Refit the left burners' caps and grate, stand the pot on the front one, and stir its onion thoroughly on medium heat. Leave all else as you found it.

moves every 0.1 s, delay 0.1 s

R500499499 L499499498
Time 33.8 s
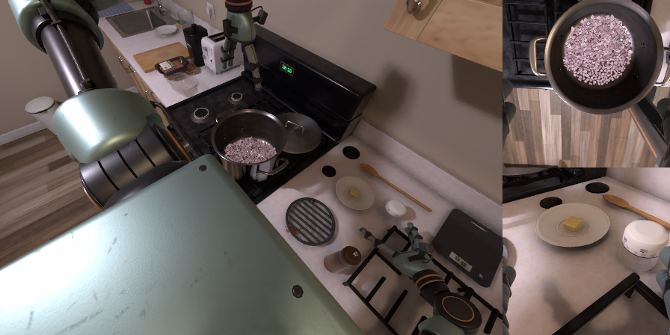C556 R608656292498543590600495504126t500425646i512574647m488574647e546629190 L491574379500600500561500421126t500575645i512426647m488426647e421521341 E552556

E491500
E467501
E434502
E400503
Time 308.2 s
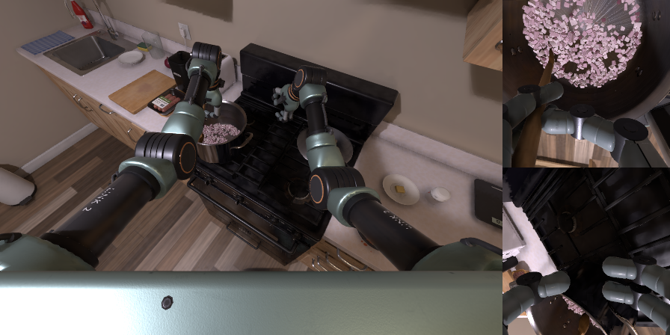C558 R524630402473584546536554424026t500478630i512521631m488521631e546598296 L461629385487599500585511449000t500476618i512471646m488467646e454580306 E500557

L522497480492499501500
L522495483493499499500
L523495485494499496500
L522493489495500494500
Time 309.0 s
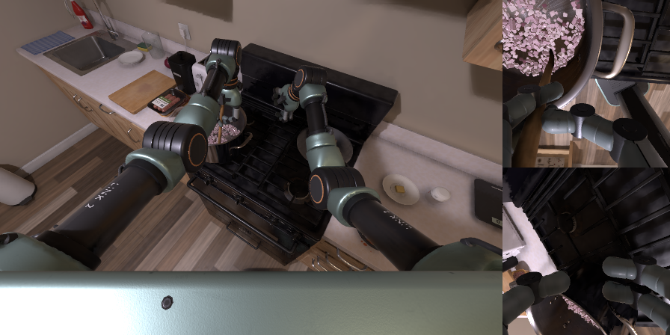C558 R524630402473584546536554424026t500478630i512521631m488521631e545598296 L479625376498599484586494449000t500476619i512471646m488467646e460573307 E500557

L508492506503500485500
L503495509505500485500
L498496512506500485500
L493499515507499485500
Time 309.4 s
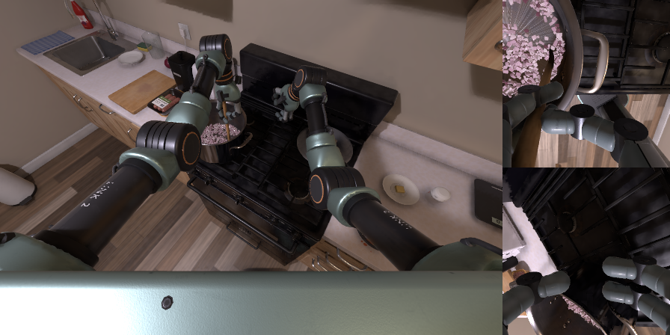C558 R524630402473584546536554424026t500478630i512521631m488521631e545598296 L483623380518598488583479449000t500476618i512471646m488467646e457574308 E500557

L489500517509499487500
L486502518509499489500
L484503519510500491500
L481503519510500494500
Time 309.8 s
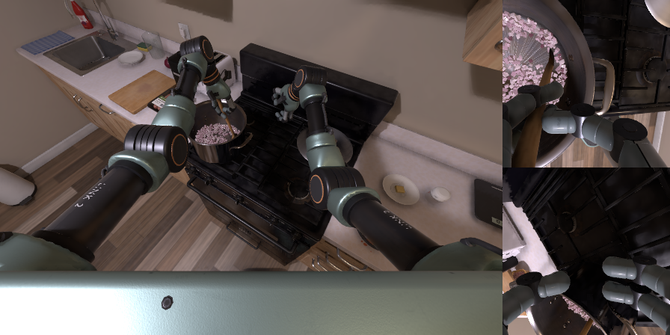C558 R524630402473584546536554424026t500478630i512521631m488521631e546598296 L479624388535594499579470446000t500476619i512471646m488467646e450577309 E500557

L480504517509499497500
L479503515508499499500
L478502514508499502500
L477501511507498504500
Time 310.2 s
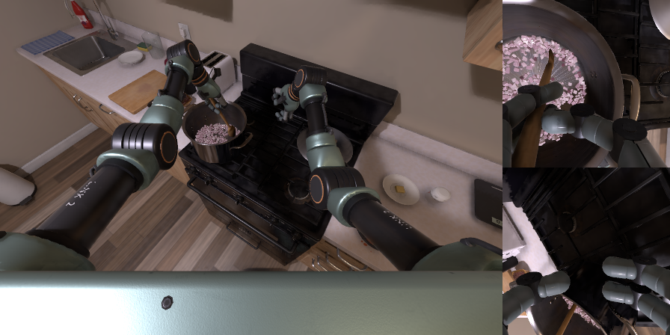C558 R524630402473584546536554424026t500478630i512521631m488521631e546598296 L470626397538592512578475443000t500476619i512471646m488467646e443576310 E500557

L478501508506498506500
L480501504505498508500
L481499501504498511500
L483500496501498512500
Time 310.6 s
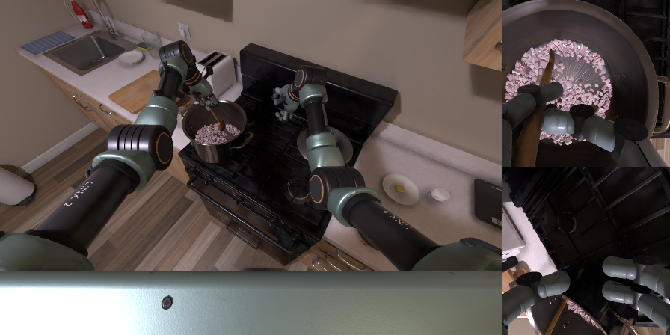C558 R524630402473584546536554424026t500478630i512521631m488521631e546598296 L462626401530594519582485444000t500476618i512471646m488467646e441577309 E500557

L486500493500498513500
L489500489498498514500
L493501486496498515500
L499501483495498515500
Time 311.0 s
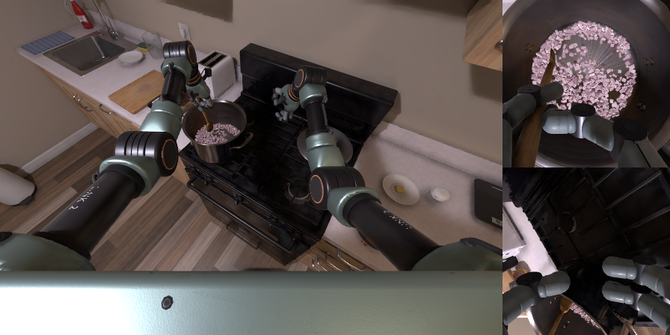C558 R524630402473584546536554424026t500478630i512521631m488521631e546598296 L456627398512598518584500446000t500477619i512472646m488467646e443580308 E500557

L504502480494498515500
L510503478492498514500
L515503476491498513500
L520502476491498511500
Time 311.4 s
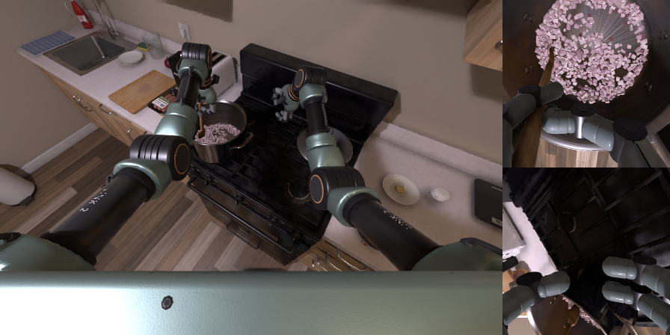C558 R524630402473584546536554424026t500478630i512521631m488521631e546598296 L458629390490599508584513448000t500476619i512471646m488467646e452581306 E500557

L523501476491498507500
L525498479491499503500
L525495481492499500500
L524493484493499497500
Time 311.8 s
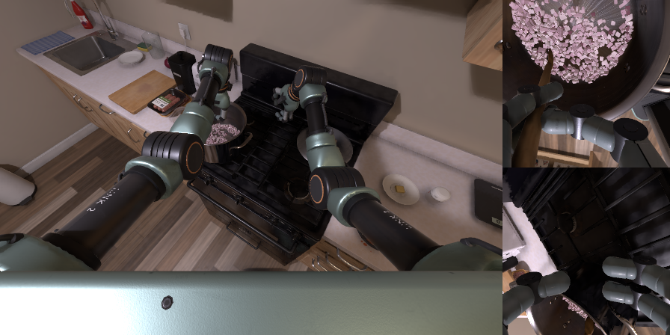C558 R524630402473584546536554424026t500478630i512521631m488521631e545598296 L468629381483598495585512448000t500476618i512471646m488467646e459577306 E500557

L523493488495499494500
L520491494497500490500
L517490498498500487500
L508490504501500485500
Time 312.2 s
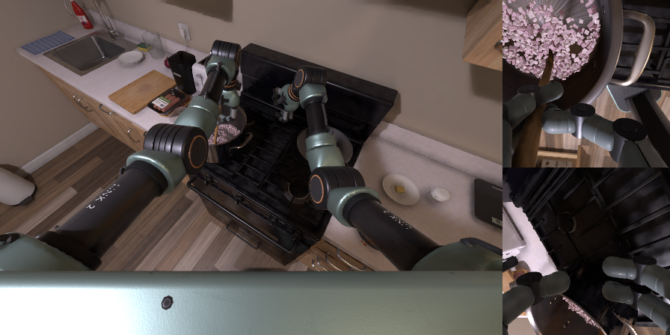C558 R524630402473584546536554424026t500478630i512521631m488521631e545598296 L477626379495599490586499448000t500476619i512471646m488467646e460574307 E500557

L501491508503500483500
L488493513505500481500
L477495517507500481500
L468498519508500483500
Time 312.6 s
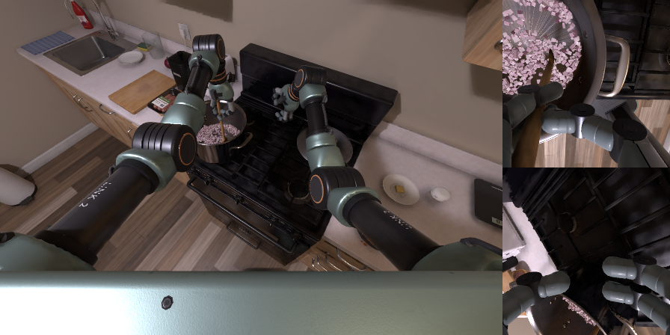C558 R524630402473584546536554424026t500478630i512521631m488521631e545598296 L476623384517598494583483448000t500476619i512471646m488467646e454575308 E500557

L465500516507500488500
L470501510505500495500
L477500505504500500500
L488499501503500501500
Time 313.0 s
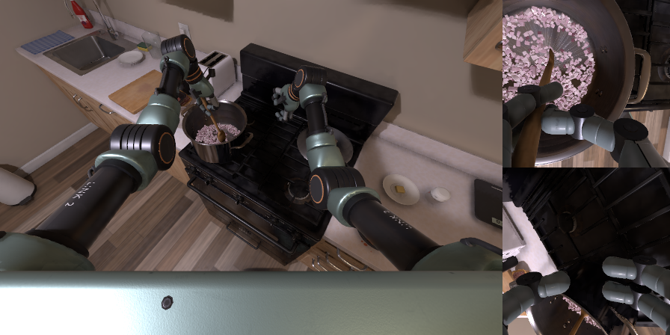C558 R524630402473584546536554424026t500478630i512521631m488521631e546598296 L464624391530595502581476446000t500476618i512471646m488467646e443577309 E500557

hold
hold
hold
hold
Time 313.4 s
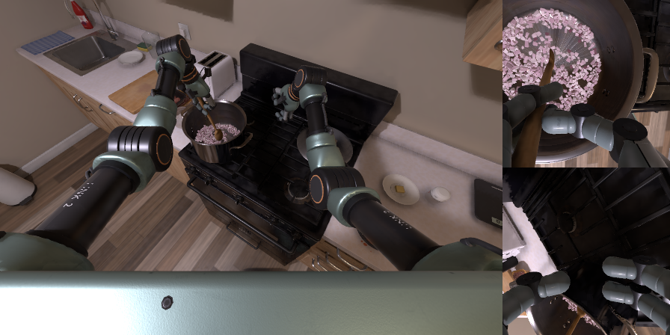C558 R524630402473584546536554424026t500478630i512521631m488521631e545598296 L461624392530595504581477445000t500476619i512471646m488467646e441578309 E500557

hold
hold
hold
hold
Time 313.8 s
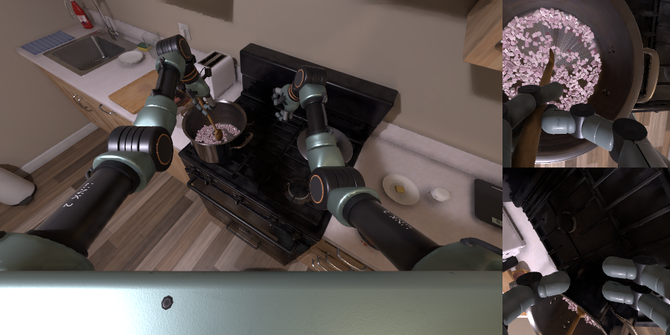C558 R524630402473584546536554424026t500478630i512521631m488521631e546598296 L461624391530595504581477445000t500476619i512471646m488467646e441578309 E500557

hold
hold
hold
hold
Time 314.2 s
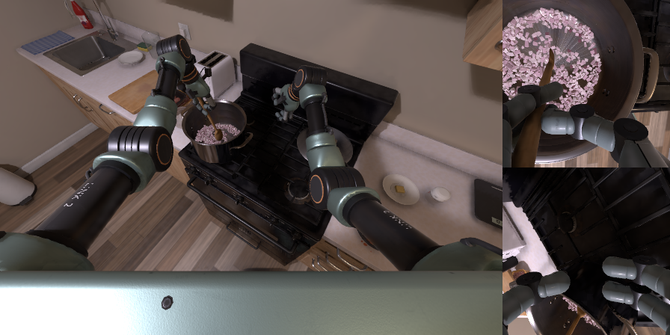C558 R524630402473584546536554424026t500478630i512521631m488521631e546598296 L461624391530595504581477445000t500476618i512471646m488467646e441578309 E500557

hold
hold
hold
hold
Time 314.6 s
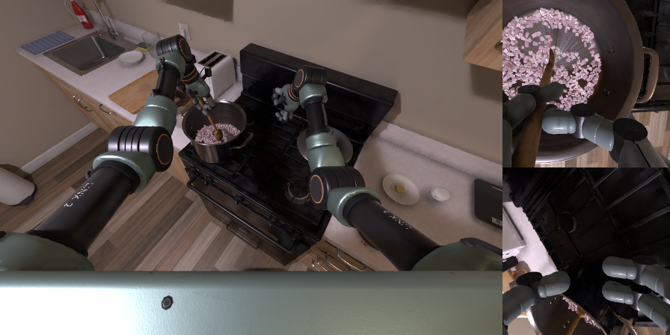C558 R524630402473584546536554424026t500478630i512521631m488521631e546598296 L461624391530595504581477445000t500476619i512471646m488467646e441578309 E500557

hold
hold
hold
hold
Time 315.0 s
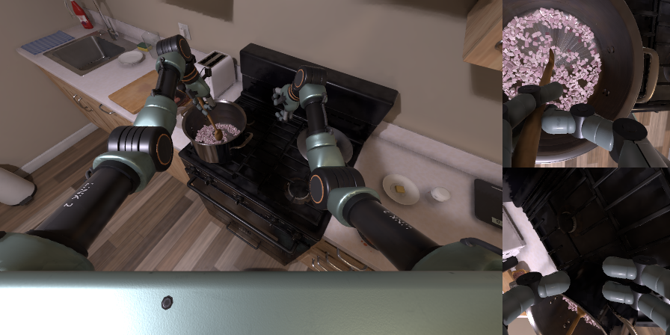C558 R524630402473584546536554424026t500478630i512521631m488521631e546598296 L461624391530595504581477445000t500476619i512471646m488467646e441578309 E500557

hold
hold
hold
hold
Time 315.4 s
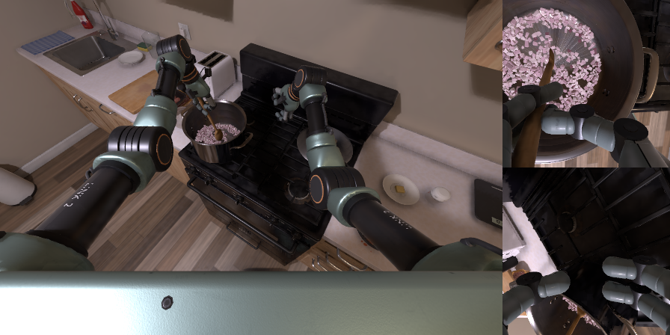C558 R524630402473584546536554424026t500478630i512521631m488521631e546598296 L461624391530595504581477445000t500476618i512471646m488467646e441578309 E500557

hold
hold
hold
hold
